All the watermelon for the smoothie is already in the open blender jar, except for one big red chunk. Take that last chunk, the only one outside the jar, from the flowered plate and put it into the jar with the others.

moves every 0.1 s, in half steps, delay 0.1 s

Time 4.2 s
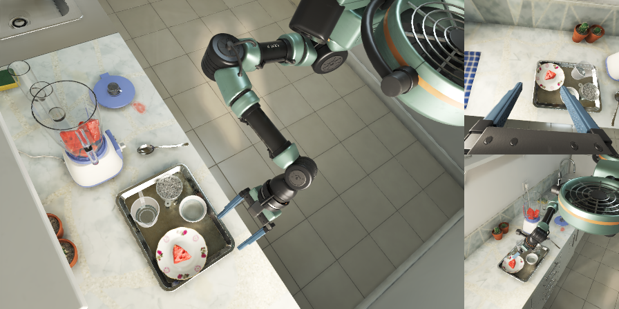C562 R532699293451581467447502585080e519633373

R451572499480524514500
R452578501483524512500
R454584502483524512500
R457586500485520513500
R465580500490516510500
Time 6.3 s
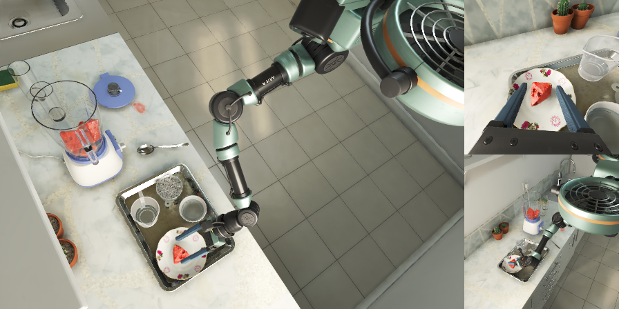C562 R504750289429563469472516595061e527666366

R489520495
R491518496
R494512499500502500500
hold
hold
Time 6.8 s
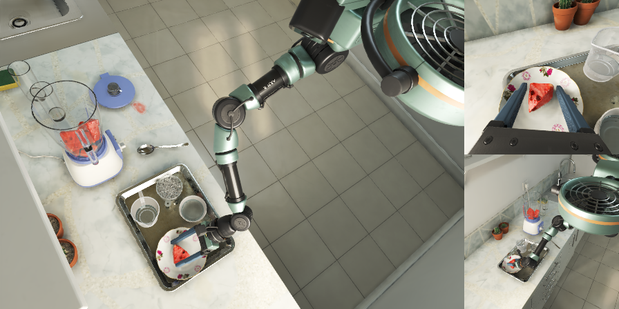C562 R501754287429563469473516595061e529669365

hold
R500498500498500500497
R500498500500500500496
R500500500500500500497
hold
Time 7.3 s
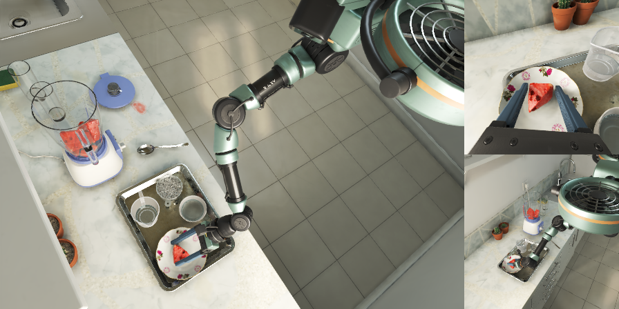C562 R502754287429563469473516595055e529668365

R500500500500500500497
hold
R500500500500500500497
hold
R500500500500500500497
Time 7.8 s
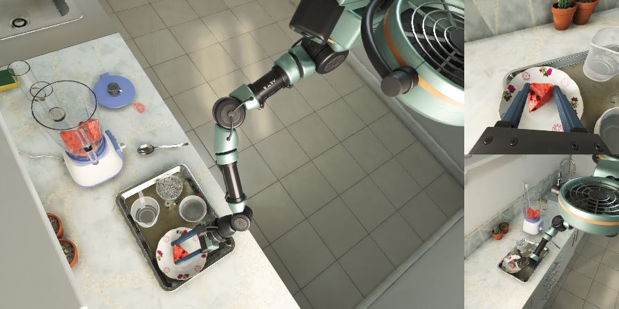C562 R502754287429563469473516595049e529669365

hold
R500500500500500500497
hold
hold
hold
R500482500
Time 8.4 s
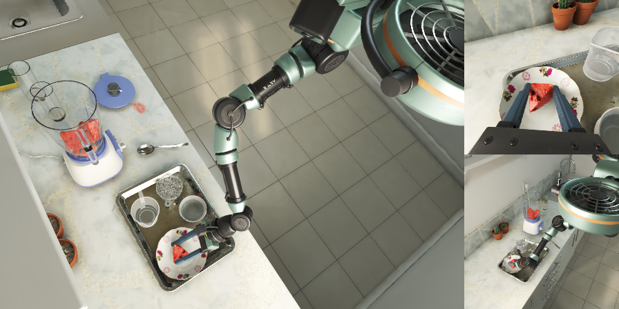C562 R502754287429563469473517595046e529669365

R498462500e485470503
R496446501
R497434503
R494416507
R489404512502500500500
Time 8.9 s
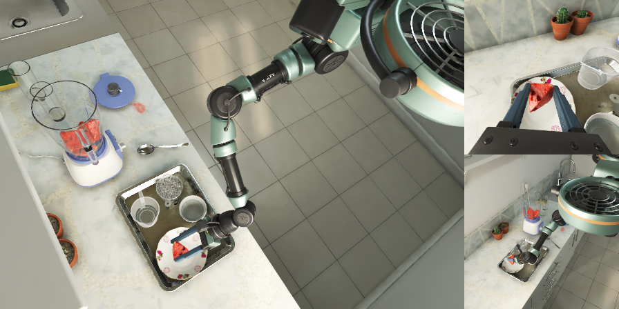C562 R501738288429563469473517595045e523658368

R484400517e474432525
R481400518502500500500
R476402523504502501500
R473404527
R470406530503502503500
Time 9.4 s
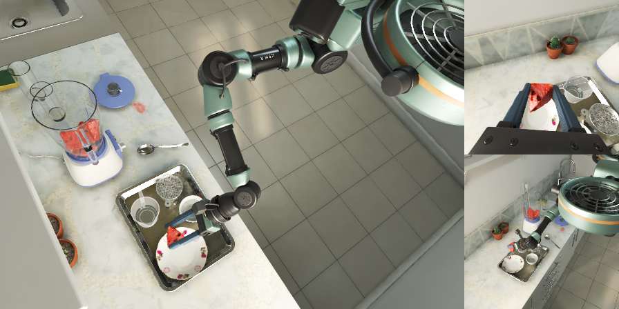C562 R495711294429564471473514595045e517640378

R467408536e489434547
R462412541503500503500e495430550
R460414542504500501500e498440553
R457418545504502501500e501448558
R451422550504502501500e505448561
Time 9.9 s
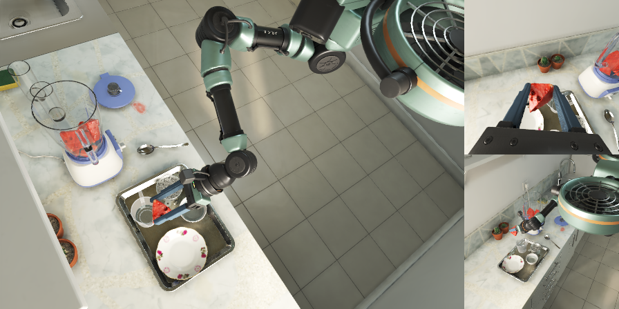C562 R485686305428564473474511596045e515623392

R449430554506502499500e506458563
R446432557507502497500e503482566
R443438561506502493500e505490569
R440446564506502491500e508490563
R439452568508500492500e506504561
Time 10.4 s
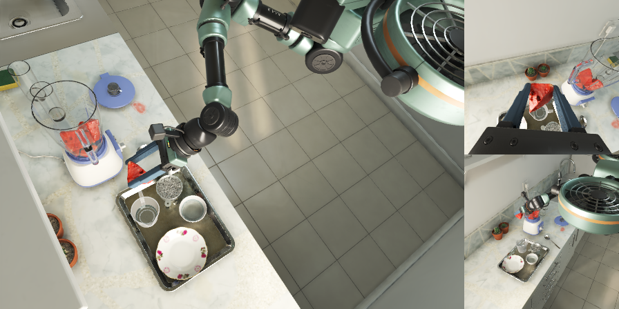C562 R469668321430568478476506597045e517616410

R437456570508500492500e506506553
R434464571507502489500
R434470571507500487500
R434476573507500487500
R433482577507500489500
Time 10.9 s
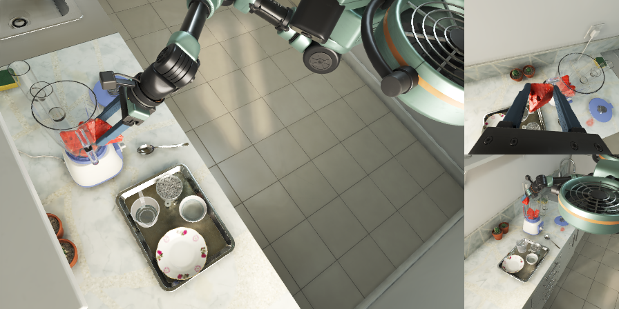C562 R451659341439577483476502597045e519616422

R431490577506500491500
R432496573504500491500
R440502566504500493500
R448506558503500495500
R459506544
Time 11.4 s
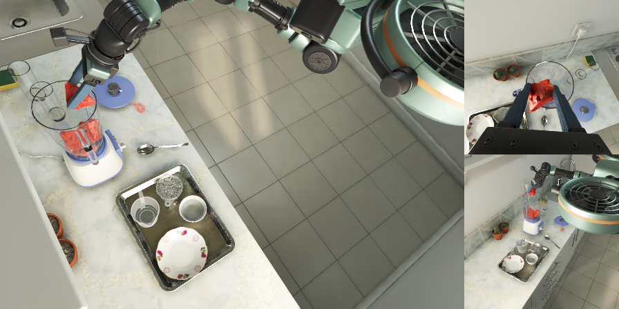C562 R434658360445583486476501597045e519619424

R472504531
R486502517502502500500
hold
hold
hold
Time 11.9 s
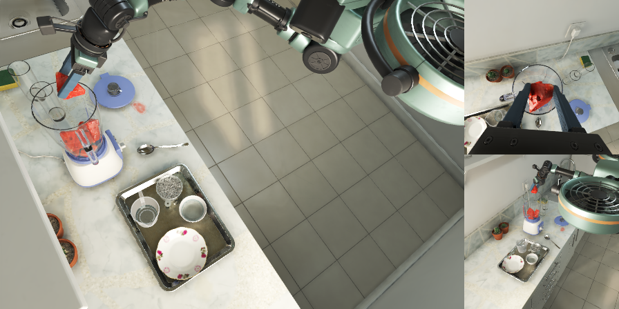C562 R430659364446583487477500597045e518620424

R495520497501500496500
R491542494502500490500
R490560491504500484500
R490570491504500482500
R491576494505500479500
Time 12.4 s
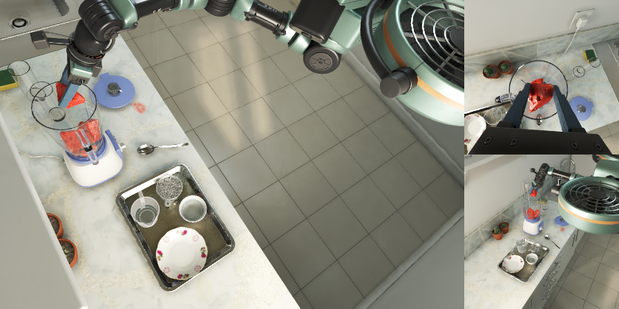C562 R428671363455588489477500597045e515625416

R493574496505500477500
R495574495505500479500
R495574497504500482500
R495566497502500490500
R496556499501500496500
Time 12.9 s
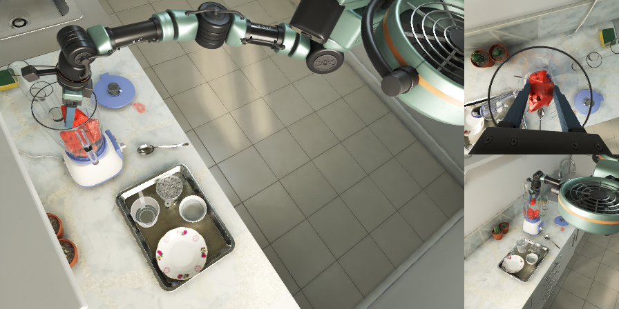C562 R426691361471595493477500597045e513635399

R496542501
R496532499
R496526499
R496522499
R498512500
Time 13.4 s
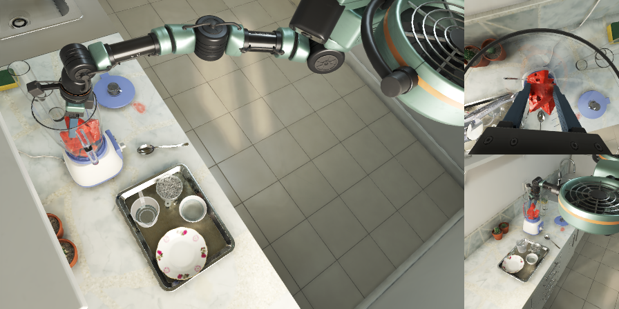C562 R425701361471596493477500597045e513639396

hold
hold
R500500500500500500517
hold
R500500500
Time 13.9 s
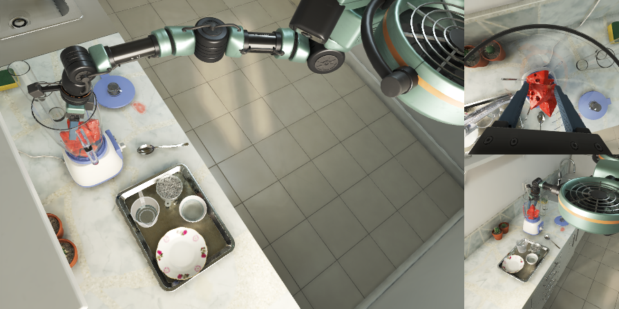C562 R425701361471596493477500597062e513640396

hold
R500496500
R500480500
R500460500
R502440500
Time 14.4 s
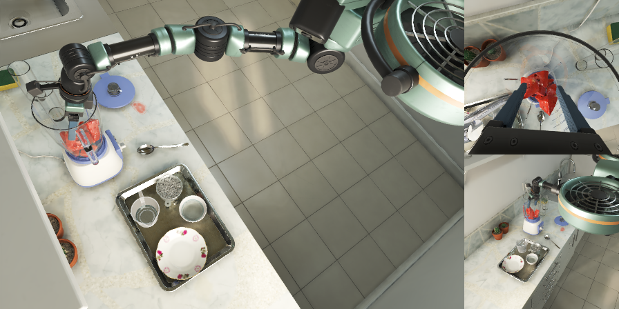C562 R425697361471596493477500597062e513637396

R504426501500500502500
R506418501498500510500
R507418504496500518500
R511420505495500521500
R516420504494500525500
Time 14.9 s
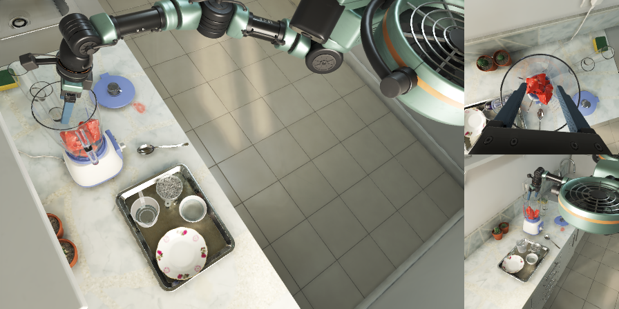C562 R427675362460591491477500597062e514627410

R524424503494500527500
R532430505494500527500
R541442507494498525500
R545454508495498521500
R541468507495500513500
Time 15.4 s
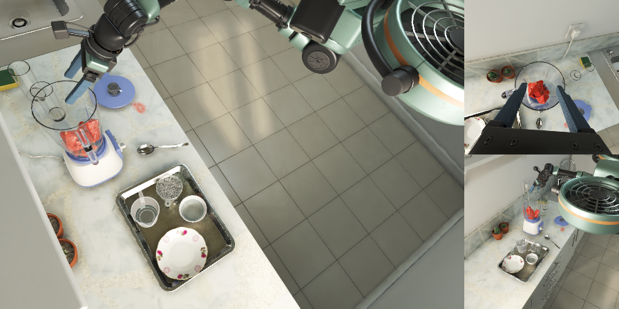C562 R436657364439578486477499597062e522617432

R532482505496500507500e518496531
R518492504e509502516
R506498501
hold
hold
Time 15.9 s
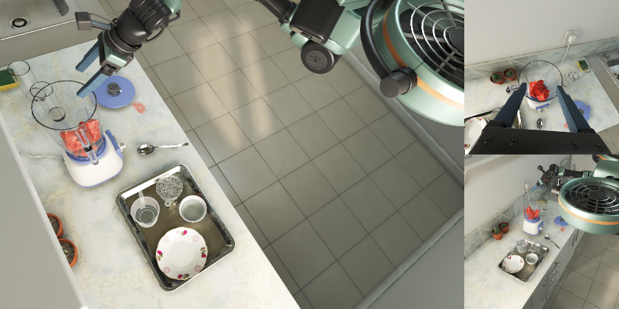C562 R441654365436576484477500597062e524617436

hold
hold
hold
hold
hold
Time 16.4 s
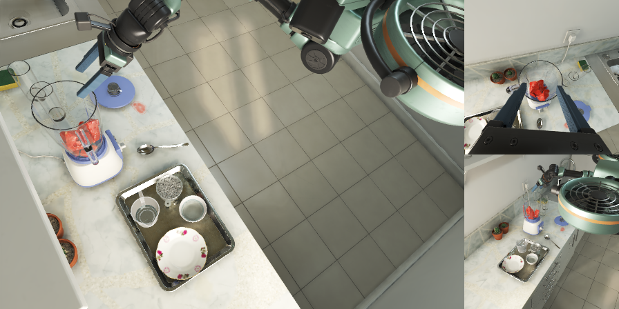C562 R441654365436576484477500597062e524617436

hold
hold
hold
hold
hold
